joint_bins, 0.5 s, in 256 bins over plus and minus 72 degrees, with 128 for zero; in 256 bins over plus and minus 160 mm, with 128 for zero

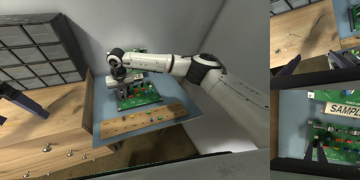R joints 83 7 -88 78 -98 90 63, 478 15 888, 1 0 -100, 13 -99 0, 16. L joints 88 80 -66 125 -77 109 -133, 329 350 1036, 0 0 -100, 0 -100 0, 128. Torso joints 363. Base. Head -8 49. Camera 146 -11 1329, 65 -9 -75, -14 -99 0

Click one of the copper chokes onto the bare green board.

130 128 129 129 129 130 129 0 128 128 128 129 128 128 128 255 128 128 128 128 128 128
